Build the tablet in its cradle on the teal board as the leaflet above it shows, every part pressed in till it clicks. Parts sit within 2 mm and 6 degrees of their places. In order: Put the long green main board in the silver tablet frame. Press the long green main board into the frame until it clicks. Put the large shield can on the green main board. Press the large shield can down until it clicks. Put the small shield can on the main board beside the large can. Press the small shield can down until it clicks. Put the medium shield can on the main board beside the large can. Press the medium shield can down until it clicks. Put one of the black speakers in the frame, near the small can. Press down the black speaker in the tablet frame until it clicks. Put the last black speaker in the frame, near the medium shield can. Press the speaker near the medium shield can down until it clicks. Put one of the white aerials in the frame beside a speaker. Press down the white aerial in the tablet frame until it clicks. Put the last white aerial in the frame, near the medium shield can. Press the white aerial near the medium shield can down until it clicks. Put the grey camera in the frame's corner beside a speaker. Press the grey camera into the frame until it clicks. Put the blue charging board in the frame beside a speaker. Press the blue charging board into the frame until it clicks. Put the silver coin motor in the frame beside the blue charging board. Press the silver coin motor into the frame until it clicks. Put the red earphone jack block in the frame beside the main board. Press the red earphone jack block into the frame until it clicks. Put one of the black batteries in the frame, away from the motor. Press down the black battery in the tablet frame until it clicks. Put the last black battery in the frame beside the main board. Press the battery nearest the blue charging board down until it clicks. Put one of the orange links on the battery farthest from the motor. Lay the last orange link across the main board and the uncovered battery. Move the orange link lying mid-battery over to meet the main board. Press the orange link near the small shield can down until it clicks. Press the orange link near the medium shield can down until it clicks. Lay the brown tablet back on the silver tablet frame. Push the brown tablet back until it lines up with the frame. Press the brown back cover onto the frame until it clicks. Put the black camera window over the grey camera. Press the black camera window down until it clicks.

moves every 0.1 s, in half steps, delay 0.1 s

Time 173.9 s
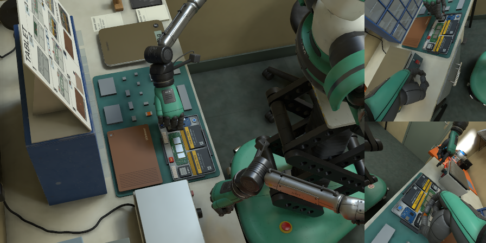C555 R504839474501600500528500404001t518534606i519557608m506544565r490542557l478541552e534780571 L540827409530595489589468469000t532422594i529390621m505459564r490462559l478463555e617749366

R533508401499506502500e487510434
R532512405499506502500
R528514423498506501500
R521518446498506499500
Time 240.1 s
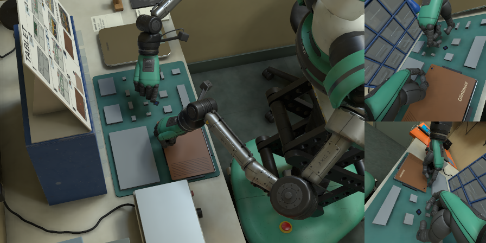C555 R485838509500600500497500400018t517522607i517566608m506544574r490540565l479539559e541772591 L501840467513599496595486472000t532422594i529390621m505459564r490462559l478463555e570786394

Rt500504500m500500501r500500501 L504496501
Rl500500501
Rt500505500
Rt500501499i500498499m500500499 L502498501i501501501
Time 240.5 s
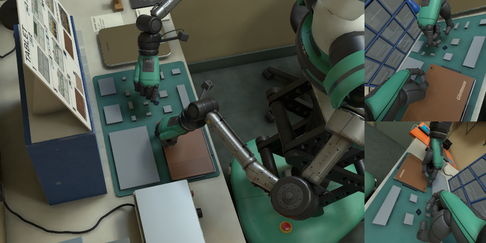C555 R485838509500600500497500400014t517526607i518566608m506544574r490540566l479539560e541772591 L502839467513599496595486472000t532422594i528389621m505459564r490462559l478463555e570786394

Rt500501500i500499500m499500500 L498498499
Rt500500499 L494498498
Rt500502499i500498499m500500498r500500498l500500498 L494486498
Rt501501500i500501500m501500500r499500500l501500500 L501472498
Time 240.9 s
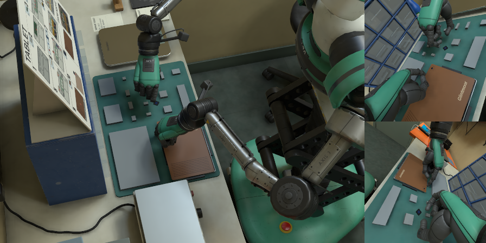C555 R485838509500600500497500400012t517528606i518564608m506544574r490540566l479539559e541772591 L501838467513599496595486472000t532422594i529390622m505459564r490462559l478463555e570785394

Rr500500501l500500501 L524472488e510484478
Rt500500501r500500501l500500501 L552482475e531484461
R504504495 L574490464e551484452
R504510487 L583490463e559482450
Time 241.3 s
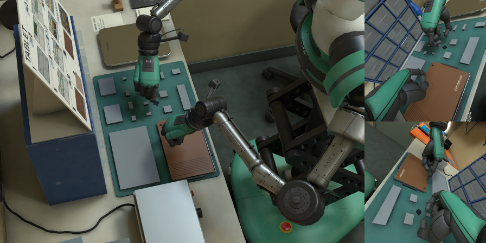C555 R485838509500600500497500400011t518528607i518566608m507544574r490540566l478539560e541772591 L510834463513599496595487472000t532422594i529390622m505459564r490462559l478463555e576782387

R505514483 L573490468e553480457
R504516485 L554494476
R502512492 L530496488
hold
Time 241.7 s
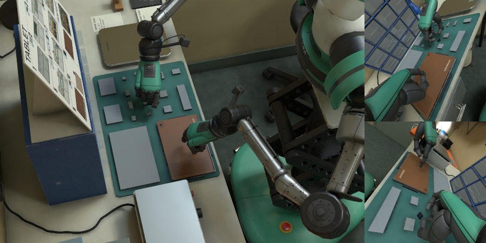C555 R486841506500600500497500400011t517528607i518566608m507544574r490540566l478539560e540773589 L523832457513599496595487472000t532422594i529390622m505459564r490462559l478463555e585779379

R500500500 L501500498
hold
L500500500
hold
R503496490500506500500t499495500i499505500 L505494489499500498500
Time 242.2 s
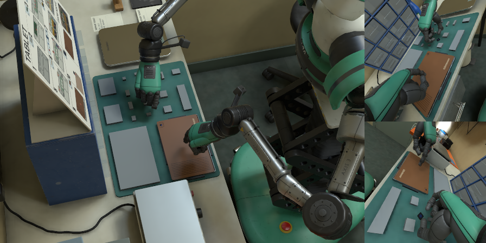C555 R486841506500600500497500400011t517528607i518566608m507544574r490540566l478539560e540773588 L522833457513599496595486472000t532422594i529390622m505459564r490462559l478463555e585779379

R509490467502522499500t499490501i499510500 L511484466498500493500
R517488447504538499500t498489502i499510500 L520480443498502491500
R521490431507554498500t499494500 L528484427498504491500
R523492425507564498500 L531488419498504491500
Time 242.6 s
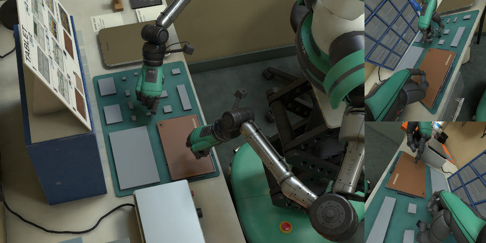C555 R488840498501600503477503403026t516518608i517575608m507544574r490540566l478539560e538772586 L526830449518598495594482471000t532422594i529390622m505459564r490462559l478463555e592772374

R523494423507568498500 L532492420497502489500
R521496423505570497500 L531494419497502489500
R521498423505570497500e478524428 L531496419497504489500
R521498425505570497500e480526416 L526496426496504491500
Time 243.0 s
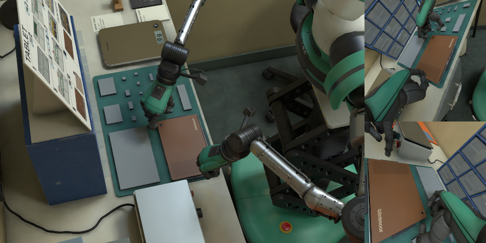C555 R493839482506600505434508426028t516518607i516577608m507544574r490540566l478539560e533776575 L533828431524597492592474470000t532422594i529390622m505459564r490462559l478463555e605761368

R523500425505570495500e483528404 L521496439496502491500
R521506431505566495500 L513496460498502491500
R517508445504552495500 L505496481
R511506466503534497500 L501498496499500498500
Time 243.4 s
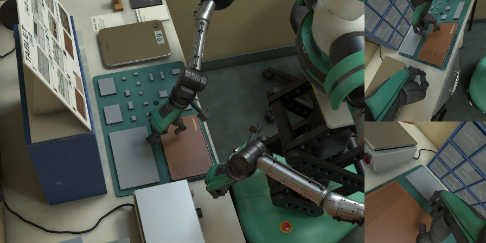C555 R498840465513599504406514469028t516518607i516577608m507544574r490540566l478539560e531782556 L537827420530595490589469468000t532422594i529390622m505459564r490462559l478463555e610756367

R506504485502516499500
R503502497500506500500
hold
hold
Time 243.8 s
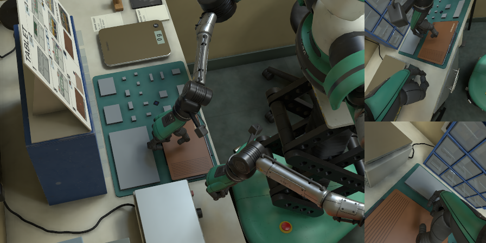C555 R499841464514599504404514476028t516518607i516577608m507544574r490540566l478539560e531783552 L537827420530595489589468469000t532422594i529390622m505459564r490462559l478463555e610756367

R500508500
R500516500
R502516501
R502510501
